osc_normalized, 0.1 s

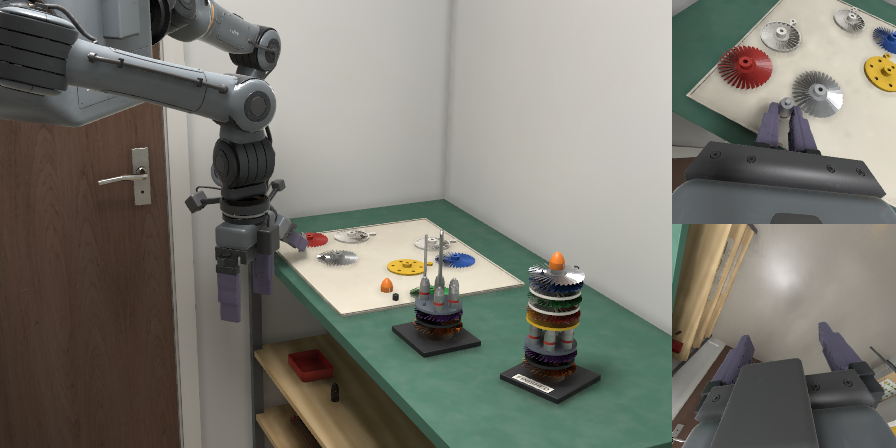R 463 -266 309, 0 0 -100, 0 -100 0, 94. L 156 616 48, 34 69 -64, 90 -44 0, 18. Base. Camera 1070 -1465 893, -35 88 -33, 93 37 0

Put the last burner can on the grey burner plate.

[0.000, 0.000, 0.000, 0.000, 0.000, 0.000, -1.00, 0.109, -0.090, 0.034, -0.014, -0.001, -0.012, 1.00, 0.000, 0.000, 0.000]
